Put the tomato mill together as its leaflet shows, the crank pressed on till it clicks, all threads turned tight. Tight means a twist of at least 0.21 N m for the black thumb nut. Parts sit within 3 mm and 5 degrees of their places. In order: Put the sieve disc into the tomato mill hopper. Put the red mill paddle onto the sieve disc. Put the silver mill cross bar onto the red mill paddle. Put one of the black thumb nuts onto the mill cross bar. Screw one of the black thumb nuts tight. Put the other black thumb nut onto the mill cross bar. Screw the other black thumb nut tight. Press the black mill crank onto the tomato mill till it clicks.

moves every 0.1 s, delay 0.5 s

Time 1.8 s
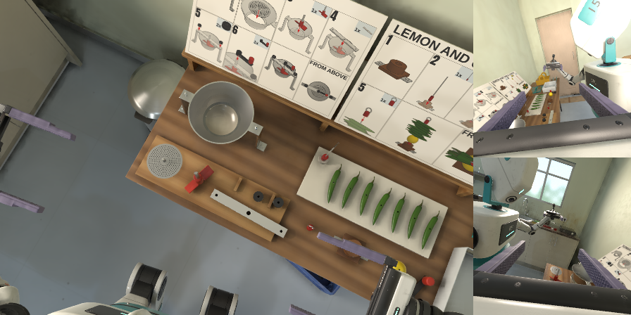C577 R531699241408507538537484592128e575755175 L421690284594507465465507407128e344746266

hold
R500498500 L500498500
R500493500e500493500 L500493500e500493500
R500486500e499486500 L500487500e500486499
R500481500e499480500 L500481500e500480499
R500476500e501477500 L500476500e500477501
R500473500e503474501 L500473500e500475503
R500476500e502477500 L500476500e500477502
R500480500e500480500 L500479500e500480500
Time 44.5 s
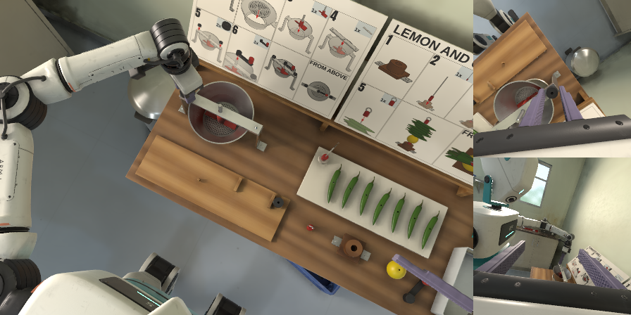C577 R549664234419507559557484581128e576720159 L470752347500600500443500582035e402683314

L500500500500449500500
L500501500500449500500
L500500500500448500500
L500500500500448500500
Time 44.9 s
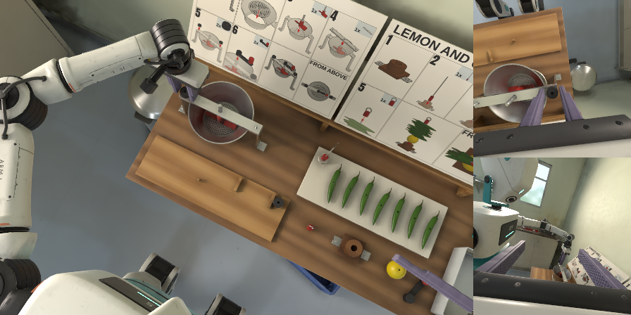C577 R549664234419507559557484581128e576720159 L470752347500600500408500538035e402683314

L500500500500449500500e499497500
L500500500500449500500
L500500500500448500500
L500500500500448500500
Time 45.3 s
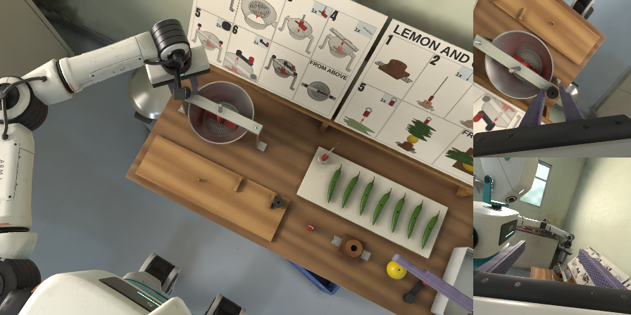C577 R549664234419507559557484581128e576720159 L470752347500600500412500453035e402684314

L500500500500449500500
L500500500500449500500
L500500500500448500500
L500500500500448500500
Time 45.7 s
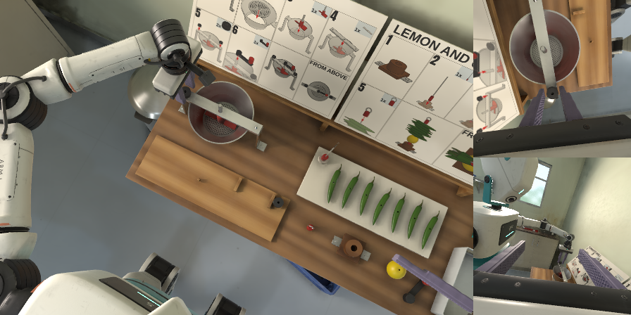C577 R549664234419507559557484581128e576720159 L470752347500600500461500408035e402683314

L500500500500449500500
L500500500500449500500
L500500500500448500500e500496501
L500500500500448501500
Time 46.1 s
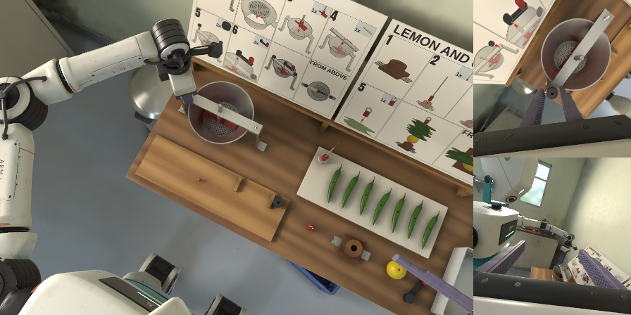C577 R549664234419507559557484581128e576720159 L470752347500600500547500412035e402684314

L500500500500449501500
L500500500500449500500
L500500500500448500500
L500500500500448500500
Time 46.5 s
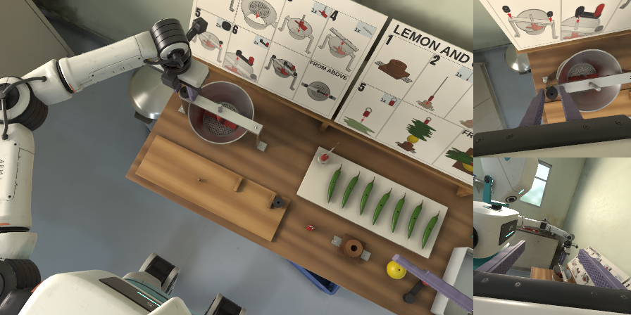C577 R549664234419507559557484581128e576720159 L470752347500600500592500461035e402684314

L500500500500449500500
L500500500500449500500
L500500500500450500500
L500500500500466501500
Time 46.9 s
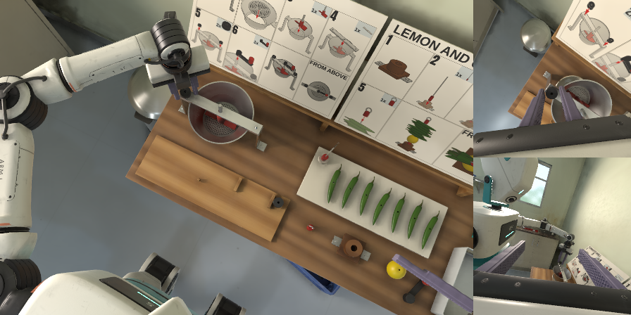C577 R549664234419507559557484581128e576720159 L470752347500600500592500538035e402683314

L500500500500487501500
L500500500500498500500
L500500500500500500465
hold
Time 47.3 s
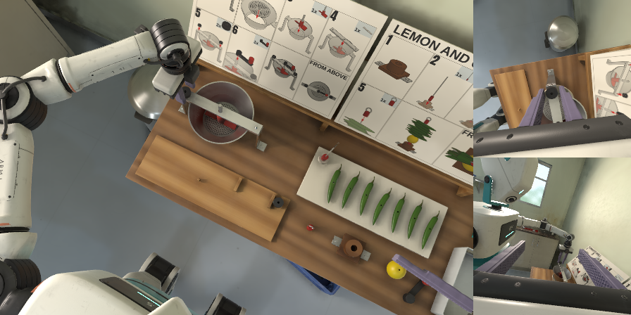C577 R549664234419507559557484581128e576720159 L470752347500600500530500595035e402684314

hold
hold
hold
hold
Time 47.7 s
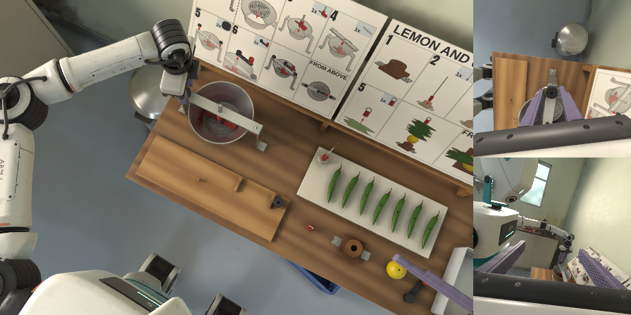C577 R549664234419507559557484581128e576720159 L470752347500600500519500598035e402684314

L500500500500501500500
L500500500500519500500
L500500500500541499500
L500500500500552499500
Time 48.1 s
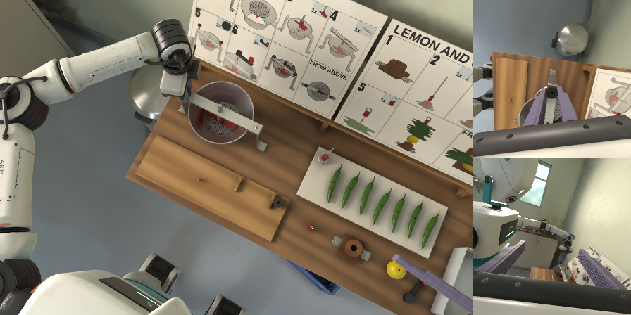C577 R549664234419507559557484581128e576720159 L470752347500600500519500598025e403684314

L500500500500555500500
L500500501500555500500
L500500501500555499500
L500500501500555499500e500497501
L501500501500555500500
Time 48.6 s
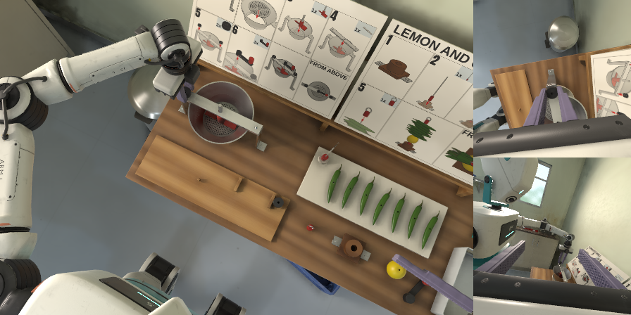C577 R549664234419507559557484581128e576720159 L470752347500600500556500583025e402684314

L501500501500555499500
L501500501499555499500
L501500501500555500500
L501500501500555500500
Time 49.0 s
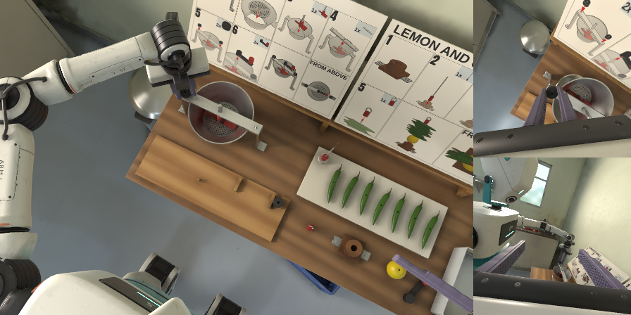C577 R549664234419507559557484581128e576720159 L470752347500600500599500514025e402684314

L501500501499555499500
L501500501500555499500
L501500500500555500500
L502500500499555500500
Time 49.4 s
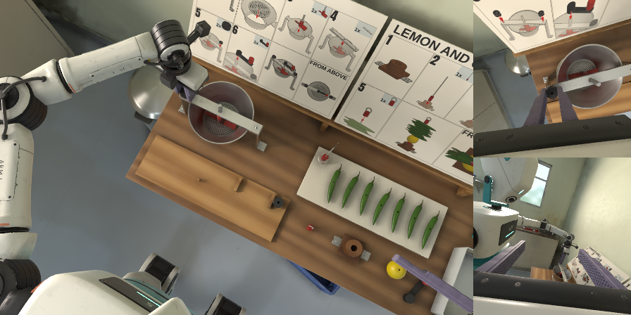C577 R549664234419507559557484581128e576720159 L469753347499600500569501428025e402684314

L502500500499555500500
L501499500499556500500e501497500
L501499500499556500500
L501499500500555500500
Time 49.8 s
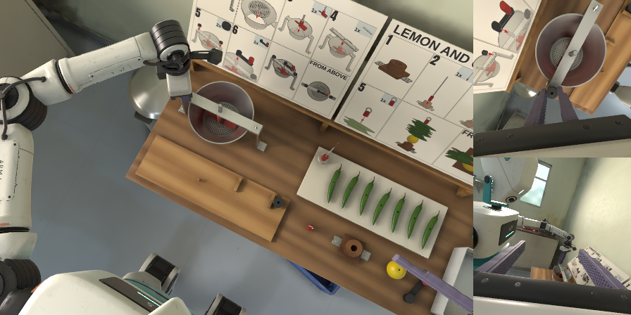C577 R549664234419507559557484581128e576720159 L469753347500600501493501400025e402684314

L501499499500555500500
L501499499499555500500
L501499499499555500500
L501499499500555500500
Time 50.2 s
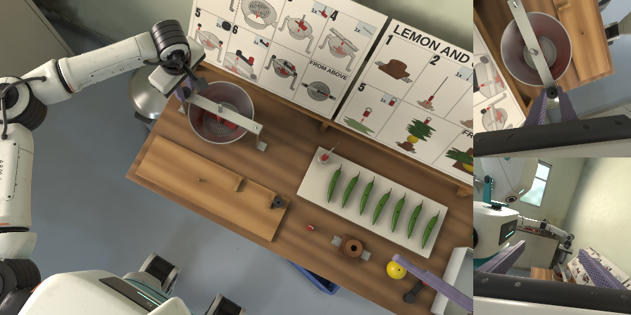C577 R549664234419507559557484581128e576720159 L469753347500600500428500431025e402684314

L501499499500555500500
L500499499500554500500
L500499499500537500500
hold
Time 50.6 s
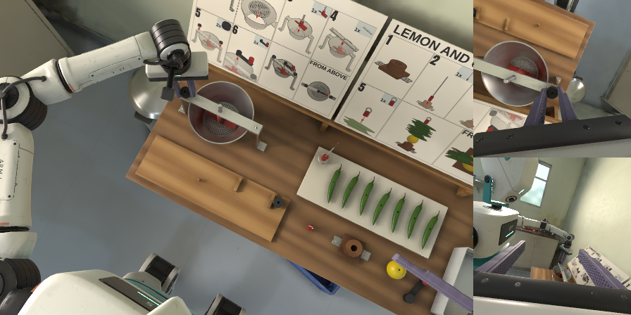C577 R549664234419507559557484581128e576720159 L470753347500600500402500517025e402684314

L500499500500502500500
hold
L500499500500500500510
hold
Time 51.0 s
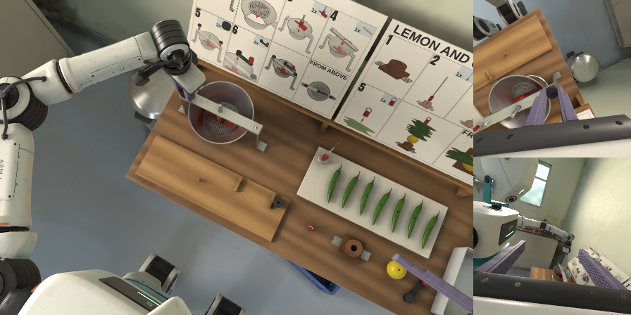C577 R549664234419507559557484581128e576720159 L470753347500600500435500576025e402684314

hold
hold
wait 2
L500501500500499500500
L500500500500483500500
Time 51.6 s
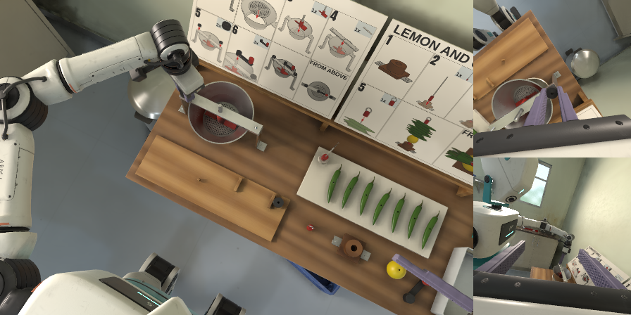C577 R549664234419507559557484581128e576720159 L470753347500600500439500580025e402684314

L500500500500462500500e501496501
L500500500500451500500
L500500500500448500500
L500500499500448500500
L500500500500449500500
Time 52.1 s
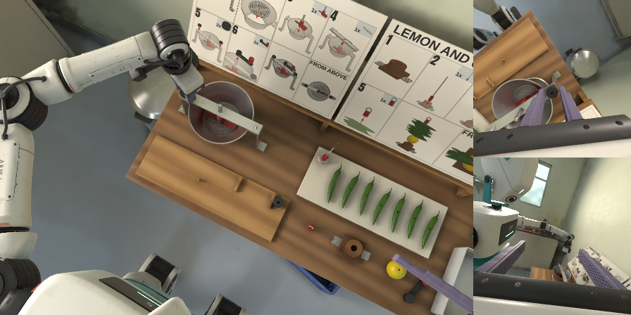C577 R549664234419507559557484581128e576720159 L470752347500600500436500577035e402684314

L500500500500449500500
L500500500500448500500
L500500500500448500500
L500500500500448500500
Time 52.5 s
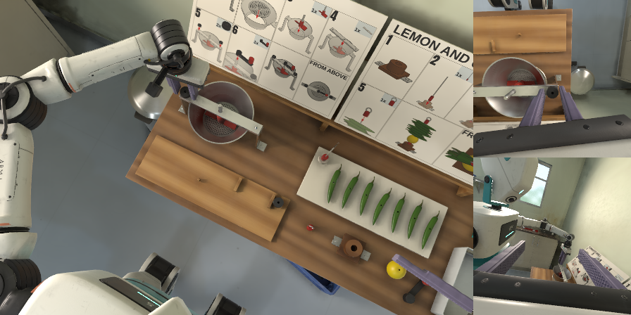C577 R549664234419507559557484581128e576720159 L470752347500600500401500514035e402683314

L500500500500449500500
L500500500500449500500
L500500500500448500500
L500500500500448500500e499497500
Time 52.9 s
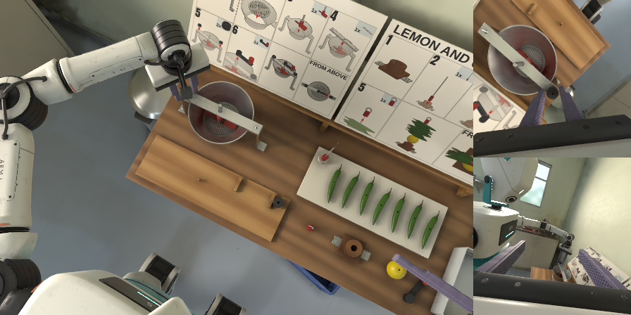C577 R549664234419507559557484581128e576720159 L470752347500600500420500440035e402684314

L500500500500449500500
L500500500500449500500
L500500500500448500500
L500500500501448500500
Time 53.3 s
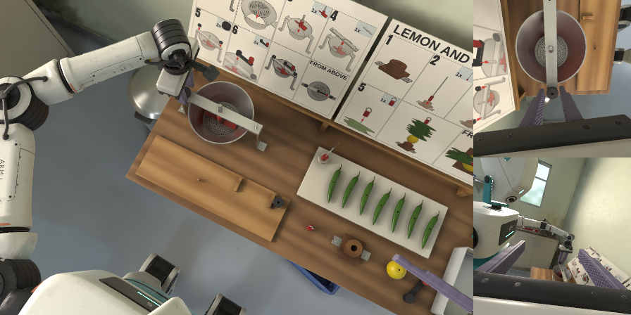C577 R549664234419507559557484581128e576720159 L470752347500600500476500403035e403684314

L500500500501449500500
L500500500500449500500
L500500500500448500500
L500500500500448500500
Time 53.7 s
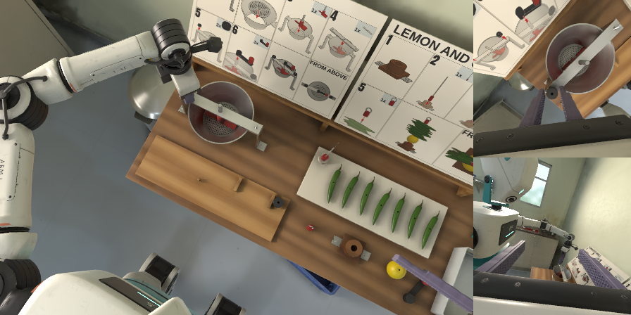C577 R549664234419507559557484581128e576720159 L470752347500600500551500414035e403683314

L500500500500449500500e500496501
L499500500500449500500
L500500500500448500500
L500500500500448500500
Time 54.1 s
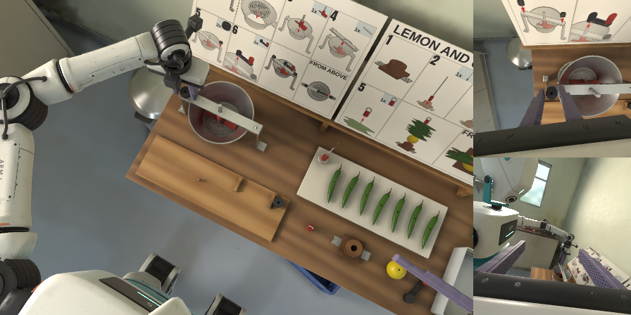C577 R549664234419507559557484581128e576720159 L470752347500600500599500485035e402684314

L500500500500449500500
L500500500500450500500
L500500500500466500500
L500500500499487500500
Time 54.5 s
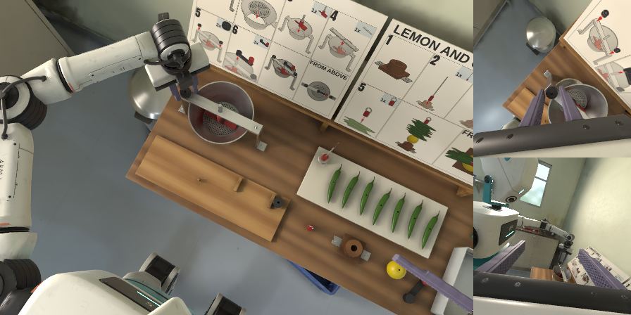C577 R549664234419507559557484581128e576720159 L470752347500600500586500551035e402683314

hold
L500500500500500500465
hold
hold
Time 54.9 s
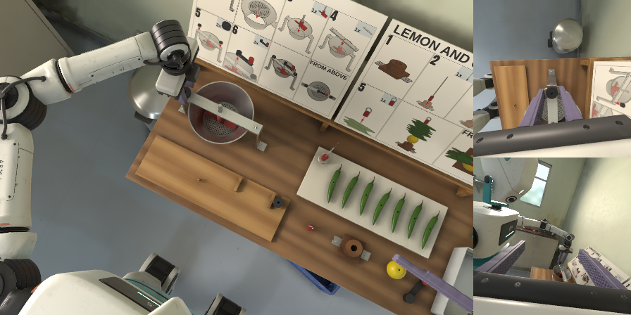C577 R549664234419507559557484581128e576720159 L470753347500600500519499598035e402683314

hold
L500500500500502500500
L500500500500519500500
L500500500500541500500
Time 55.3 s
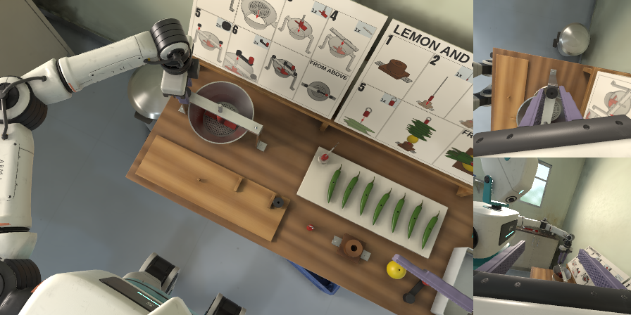C577 R549664234419507559557484581128e576720159 L470753347500600500513500599035e402683314

L500500500500552500500
L500500500500555500500
L501500500500555500500
L501500500500555500500
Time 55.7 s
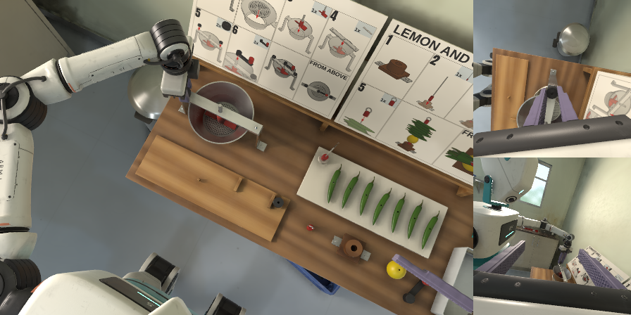C577 R549664234419507559557484581128e576720159 L470753347500600500514500599025e402683314

L501500500500555500500
L501500500500555500500
L501499500500555500500
L501499500500555500500e499496500
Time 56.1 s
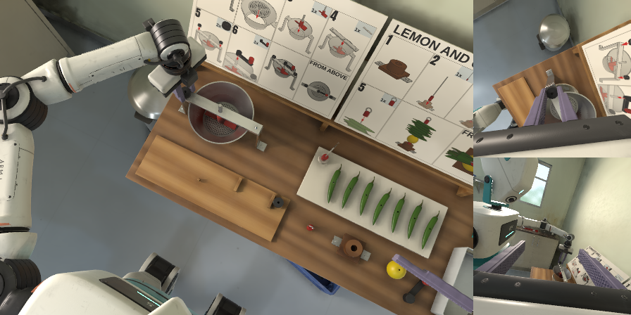C577 R549664234419507559557484581128e576720159 L470753347500600500576500565025e402684314

L501499500500555500500
L501499500500555500500
L501499500500556500500
L501499500500556500500
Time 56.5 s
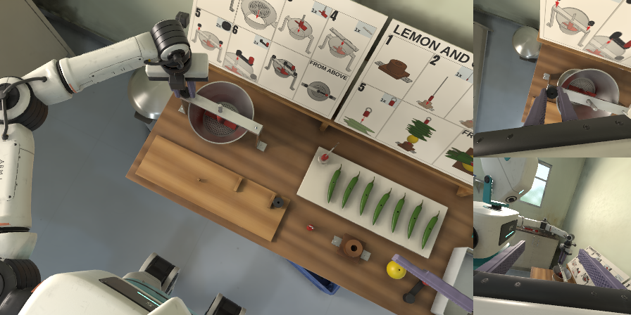C577 R549664234419507559557484581128e576720159 L470753347500600500599500488025e402684314

L501499500499555500500
L501499500499555500500
L501499500499555500500
L501499500499555500500
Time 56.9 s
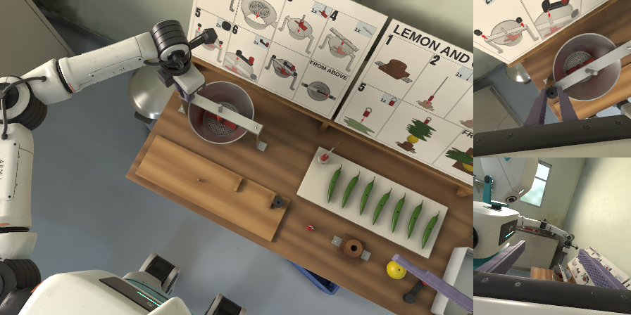C577 R549664234419507559557484581128e576720159 L470753347500600500558500418025e402683314

L501499500499555500500
L501499500499555500500
L501499500499555500500
L501499500499555500500e502495501
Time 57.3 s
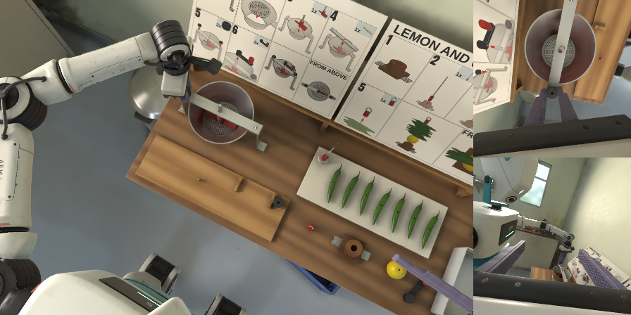C577 R549664234419507559557484581128e576720159 L470753347500600501477500403025e402684314

L501499500500555500500
L501499500500555500500
L501499500500555500500
L501499500500554500500
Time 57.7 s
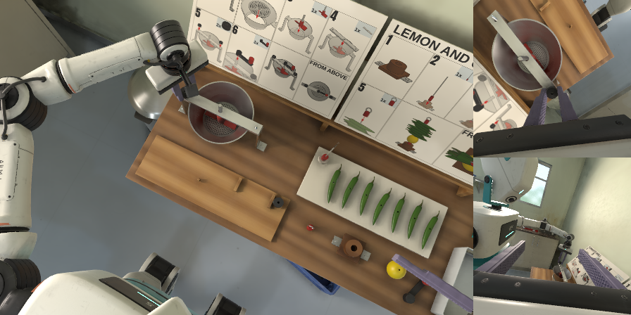C577 R549664234419507559557484581128e576720159 L470753347500600500408500461025e402684314

L501499500500537500500
hold
L501499500500502500500
hold
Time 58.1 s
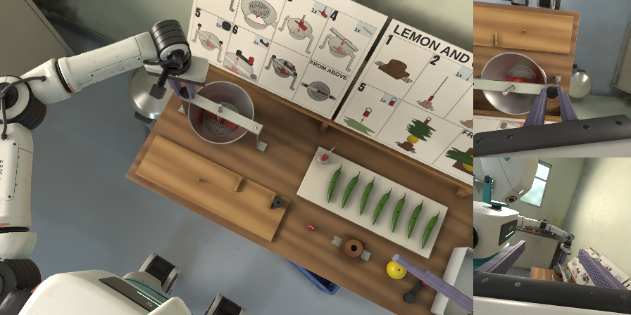C577 R549664234419507559557484581128e576720159 L470753347500600500405500533025e402683314

L500499500500500500510
hold
hold
hold
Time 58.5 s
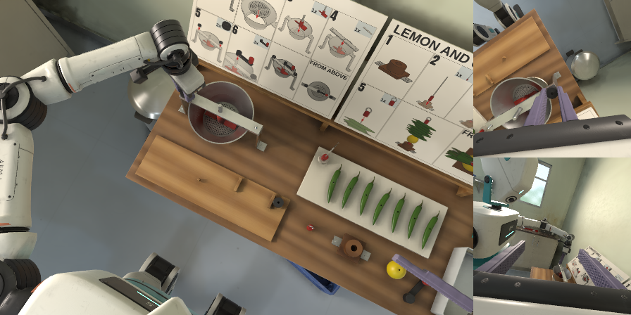C577 R549664234419507559557484581128e576720159 L470753347500600500435500576025e402684314

L500500500500498500500
L500500500500482500500
L500500500500462501500
L500500500500451501500
L500501500500449500500
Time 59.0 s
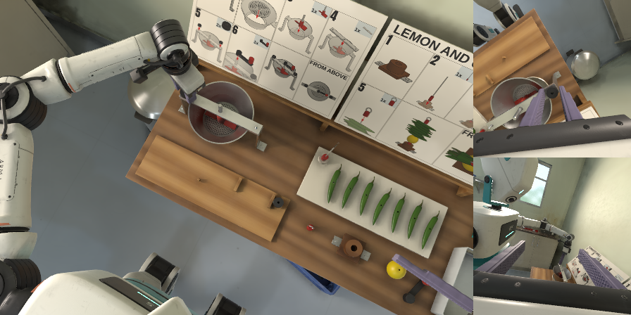C577 R549664234419507559557484581128e576720159 L470752347500600500436500576035e402683314

L499500500500449500500
L499500500500448500500
L500500500500448500500
L500501500500449500500
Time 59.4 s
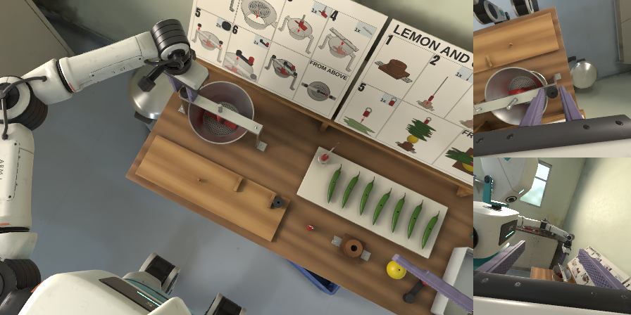C577 R549664234419507559557484581128e576720159 L470752347500600500407499538035e403684314

L500500500500449500500e499497500
L500500500500448500500
L500500500500448500500
L500500499500449500500
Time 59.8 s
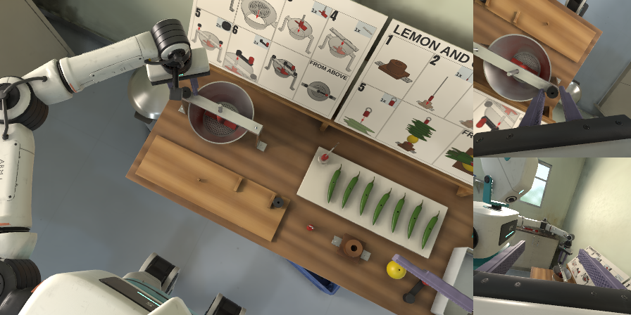C577 R549664234419507559557484581128e576720159 L470752347500600500404500470035e402684314

L500500500500449500500
L500500500501448500500
L500500500501448500500
L500500500500449500500
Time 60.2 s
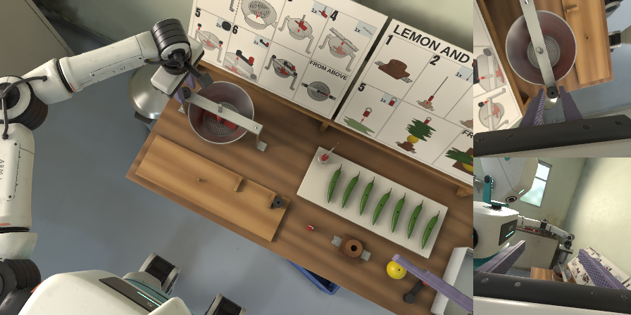C577 R549664234419507559557484581128e576720159 L470753347500600500453500412035e402683314

L500500500500449500500
L500500500500448500500
L500500500500448500500e499497500
L500500500500448500500
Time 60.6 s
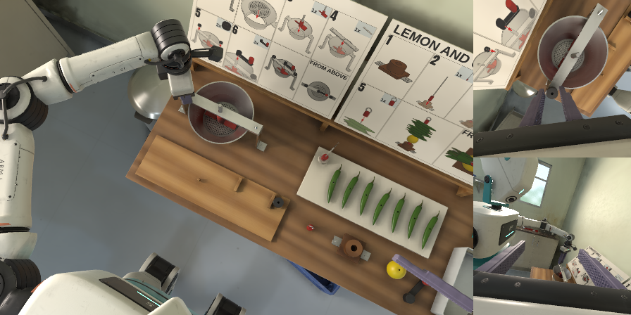C577 R549664234419507559557484581128e576720159 L470752347500600500539500408035e402684314

L500500500500449500500
L500500500500449500500
L500500500500448500500
L500500500500448500500
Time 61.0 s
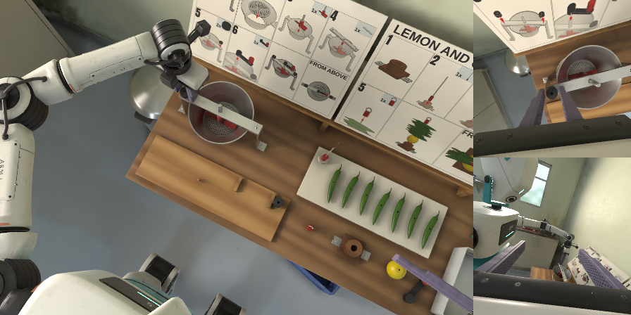C577 R549664234419507559557484581128e576720159 L470752347500600500588500453035e402684314

L500500500500449500500
L500500500500449501500
L500500500500448501500
L500500500500450500500e499498500
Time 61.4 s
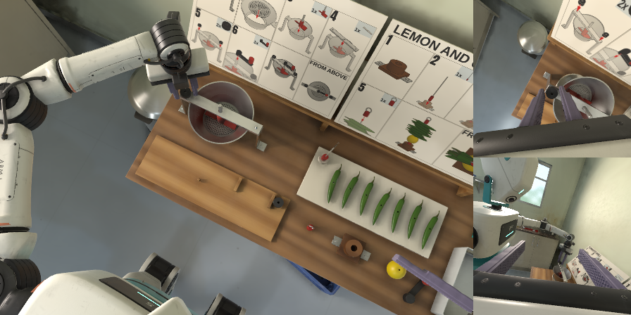C577 R549664234419507559557484581128e576720159 L470752347500600500596500529035e402684314

L500500500500466500500
hold
L501500500500498500500
L500500500500500500465
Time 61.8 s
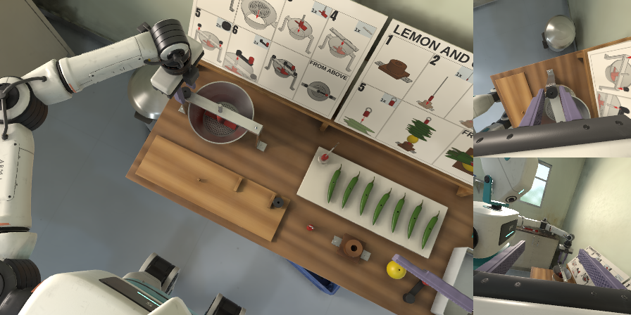C577 R549664234419507559557484581128e576720159 L470752347500600500538500593035e402684314

hold
hold
hold
L500500500500502500500
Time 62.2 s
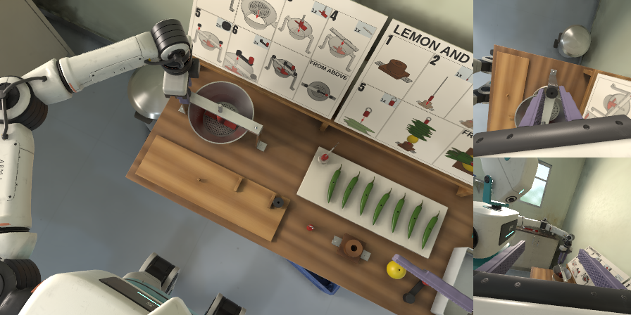C577 R549664234419507559557484581128e576720159 L470753347500600500508500600035e402683314

L500500500500519500500
L500500500500541500500
L500500500500552500500
L500500500500554500500
L500500500500555500500
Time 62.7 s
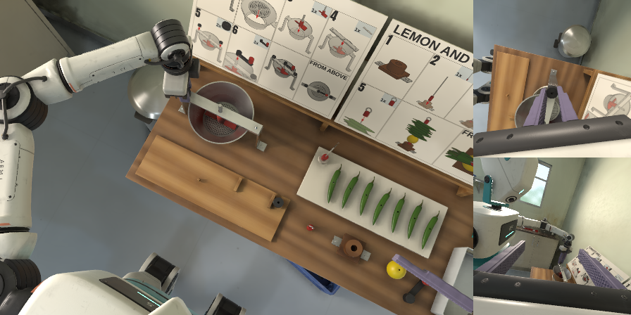C577 R549664234419507559557484581128e576720159 L470753347500600500508500600025e402683314

L500500501500555500500
L500500501500555500500
L500499501500555500500
L501499501499555500500
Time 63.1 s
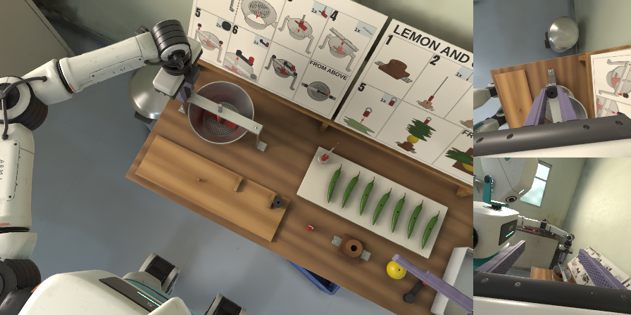C577 R549664234419507559557484581128e576720159 L470753347500600500556500583025e402684314

L501499501499555500500e501496500
L501499501500555500500
L501499501500555499500
L501499501500555499500
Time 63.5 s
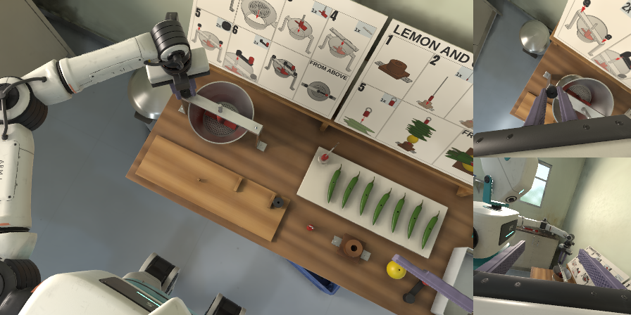C577 R549664234419507559557484581128e576720159 L470753347500600500599500514025e402684314

L501499501500555499500
L501499500500555500500
L501499500500555500500
L501499500499555500500
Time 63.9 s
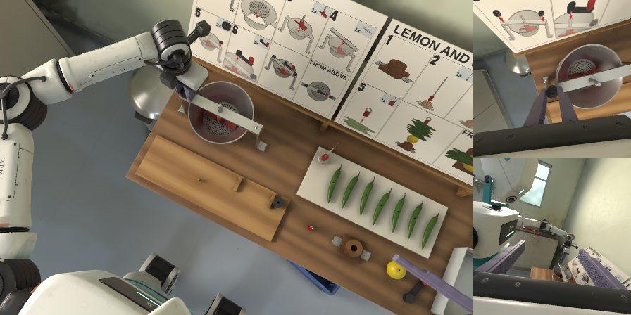C577 R549664234419507559557484581128e576720159 L469753347500600500570500428025e402683314

L501499500499556500500
L501499500499556500500
L501499500499555500500
L501499500499555500500
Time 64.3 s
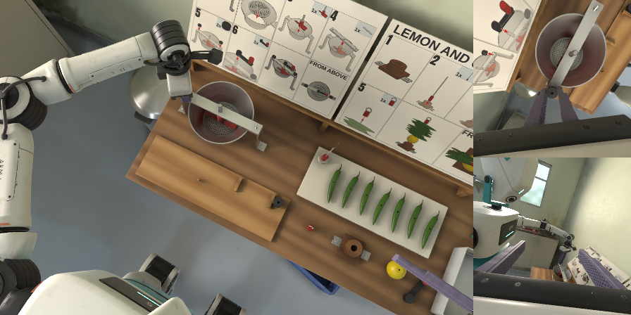C577 R549664234419507559557484581128e576720159 L469753347500600500493500400025e402684314

L501499499499555500500
L501499499499555500500e500496500
L501499499500555500500
L501499499500555500500
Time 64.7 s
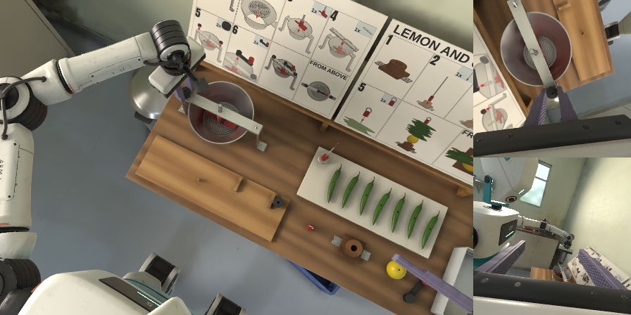C577 R549664234419507559557484581128e576720159 L469753347500600501428500431025e402684314

L501499499500554500500
L500499500500536500500
L500499500500514500500
hold
